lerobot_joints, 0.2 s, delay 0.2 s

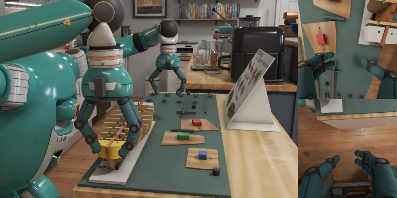R joints 114 108 -69 98 108 -104 20, 435 -466 166, 2 1 -100, 100 0 2, 34, tips 0 -26 145, 12 25 146, -12 25 147. L joints 117 74 -65 110 -73 99 -112, 470 193 128, 1 -3 -100, -100 -6 -1, 62, tips 0 41 140, 12 -39 141, -12 -38 140. Torso joints 381. Base. Camera 596 -1004 384, -16 96 -23, 99 16 0
{"right_j1.pos": 114.0, "right_j2.pos": 108.2, "right_j3.pos": -68.9, "right_j4.pos": 98.0, "right_j5.pos": 108.3, "right_j6.pos": -103.5, "right_j7.pos": 19.5, "right_grip.pos": 27, "right_thumb_x.pos": 0.0, "right_thumb_y.pos": -26.1, "right_thumb_z.pos": 145.0, "right_index_x.pos": 11.5, "right_index_y.pos": 25.5, "right_index_z.pos": 146.4, "right_middle_x.pos": -11.5, "right_middle_y.pos": 25.3, "right_middle_z.pos": 147.0, "left_j1.pos": 116.9, "left_j2.pos": 74.3, "left_j3.pos": -65.0, "left_j4.pos": 109.5, "left_j5.pos": -72.6, "left_j6.pos": 98.8, "left_j7.pos": -112.2, "left_grip.pos": 50, "left_thumb_x.pos": 0.0, "left_thumb_y.pos": 40.7, "left_thumb_z.pos": 140.4, "left_index_x.pos": 11.5, "left_index_y.pos": -39.5, "left_index_z.pos": 141.4, "left_middle_x.pos": -11.5, "left_middle_y.pos": -38.3, "left_middle_z.pos": 140.1, "t1.pos": 380.7, "forward.pos": 0.0, "left.pos": 0.0, "turn_left.pos": 0.0}

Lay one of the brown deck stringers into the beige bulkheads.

{"right_j1.pos": 113.9, "right_j2.pos": 108.2, "right_j3.pos": -69.0, "right_j4.pos": 98.0, "right_j5.pos": 108.3, "right_j6.pos": -103.4, "right_j7.pos": 19.6, "right_grip.pos": 27, "right_thumb_x.pos": 0.0, "right_thumb_y.pos": -26.3, "right_thumb_z.pos": 145.0, "right_index_x.pos": 11.5, "right_index_y.pos": 26.1, "right_index_z.pos": 146.4, "right_middle_x.pos": -11.5, "right_middle_y.pos": 25.2, "right_middle_z.pos": 147.1, "left_j1.pos": 108.8, "left_j2.pos": 84.9, "left_j3.pos": -64.3, "left_j4.pos": 106.2, "left_j5.pos": -75.4, "left_j6.pos": 96.6, "left_j7.pos": -129.0, "left_grip.pos": 40, "left_thumb_x.pos": 0.0, "left_thumb_y.pos": 32.4, "left_thumb_z.pos": 131.8, "left_index_x.pos": 11.5, "left_index_y.pos": -31.9, "left_index_z.pos": 131.0, "left_middle_x.pos": -11.5, "left_middle_y.pos": -30.7, "left_middle_z.pos": 130.5, "t1.pos": 381.5, "forward.pos": 0.0, "left.pos": 0.0, "turn_left.pos": 0.0}
